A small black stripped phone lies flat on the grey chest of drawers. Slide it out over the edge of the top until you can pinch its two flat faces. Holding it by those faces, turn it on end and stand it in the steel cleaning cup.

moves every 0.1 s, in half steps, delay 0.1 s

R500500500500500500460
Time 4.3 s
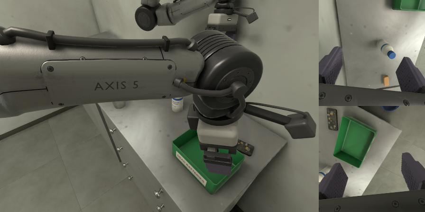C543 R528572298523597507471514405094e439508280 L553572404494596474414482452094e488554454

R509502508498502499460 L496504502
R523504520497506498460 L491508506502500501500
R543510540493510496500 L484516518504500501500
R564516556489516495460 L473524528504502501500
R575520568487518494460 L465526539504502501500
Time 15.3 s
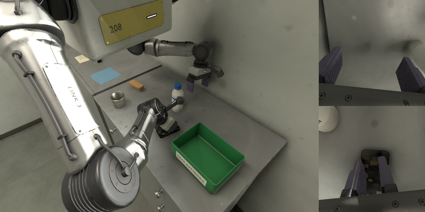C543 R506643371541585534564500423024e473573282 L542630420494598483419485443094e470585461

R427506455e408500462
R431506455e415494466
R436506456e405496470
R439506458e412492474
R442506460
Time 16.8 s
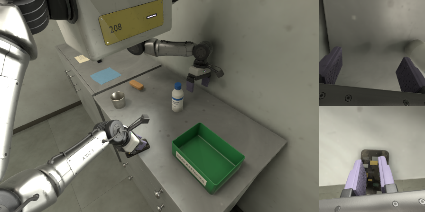C543 R475642350542584536563502422024e429567266 L542630420494598483419485443094e470585461

R492476497528520497500
R489476495531522496500
R484480495531524496500
R484484495531524496500
R484486495531522496500
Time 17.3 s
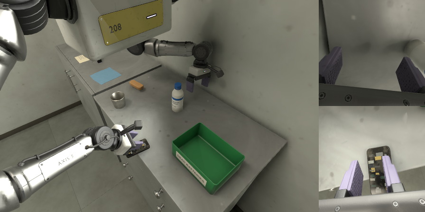C543 R472636349552572547547522414036e412564266 L542630420494598483419485443094e470585461

R483488494531522496500
R481492492532524495500
R479494491532524495500
R479496491531522496500
R482498488529522495500
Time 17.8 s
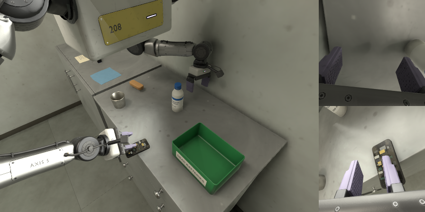C543 R467634347565554554530547417036e389563276 L542630421494598483419485443094e470585461

R482502488529522495500
R479504489530524498500
R482506488531524496500
R483508486531524496500
R483510486531524496500e473508545
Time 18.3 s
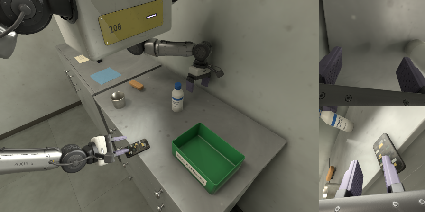C543 R462635344577537552515569429036e371564293 L542630420494598483419485443094e470585461

R484512487529524495500e482510538
R487516487529524495500e488514537
R490520489531522496500e492520538
R491522492531522496500e496522536
R494518494525518497500
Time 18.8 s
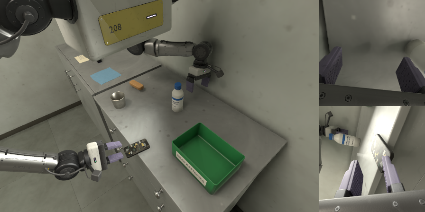C543 R458639340589520542504586450036e366567304 L542630420494598483419485443094e470585461

R498512496516512498500
R501506498508506498500
hold
hold
hold
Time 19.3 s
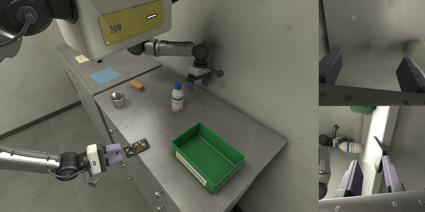C543 R457641340592514536502591459036e366570308 L542630420494598483419485443094e470585461

R501504498504504501500
R502508497512510500500
R506512499520514499500
R509516501527518496500
R513516502528522497500
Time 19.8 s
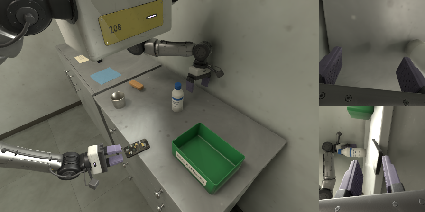C543 R458643339595510530500595470036e367572311 L542630420494598483419485443094e470585461

R513512502528522497500
R513510502528522497500
R516508501528520497500
R522506507521516497500
R524504511513510499464
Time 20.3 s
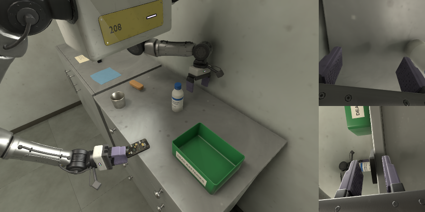C543 R462646340599501513500600496036e369579321 L542630420494598483419485443094e470585461

R520502510
R515500507
R508498503500500500500
hold
R500500500
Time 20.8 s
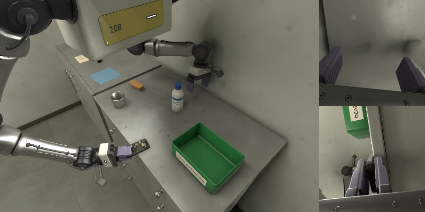C543 R466646342600500509500600500009e371582325 L542630420494598483419485443094e470585461

hold
hold
hold
R500496500 L500496500
R500482500e501482498 L500482500e500482500
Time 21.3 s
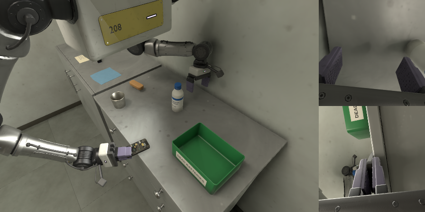C543 R466646342600500509500600500007e371582325 L542630420494598483419485443094e470585461

R500466500e502464497 L500466500e500464500
R500454500e501454498 L500454500e500456500
R500448500e496454499 L500450500e500458500
R500452500e496456499 L500454500e500458500
R500460500e500460500 L500460500e500460500
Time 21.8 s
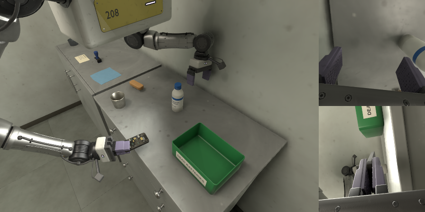C543 R466635342600500510500600500007e370573324 L542619420494598483419485443094e470577461

R500470500e506466502 L500470500e500460500
R500486500e508480503 L500484500e500472500
Re506494502
L500500500
hold
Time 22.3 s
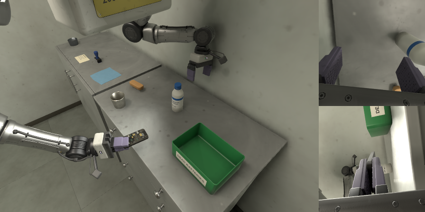C543 R466630342600500509500600500007e372566324 L542614420494598483419485443094e470569461

hold
R498494503497498501500
R495490508490492501500
R490486515483486501500
R490482520477480502500
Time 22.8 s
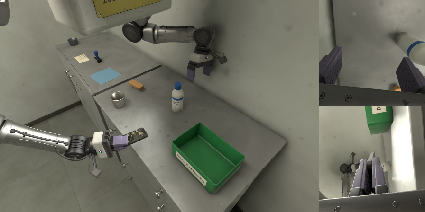C543 R466629343599501513499600495007e371565324 L542614420494598483419485443094e470569461

R490480522473476504500
R490480522472476503500
R489480524472476503500
R490482527472476503500
R491482528472476503500
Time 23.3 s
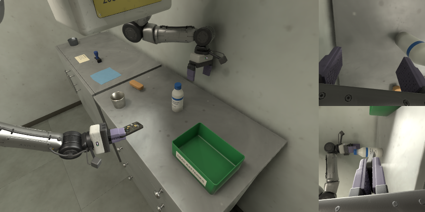C543 R463624349594510533500595469007e367559316 L542614420494598483419485443094e470569461

R491480528473476501500
R491480528473476501500
R492482531472478503500
R493482533472476503500
R492482535473476504500
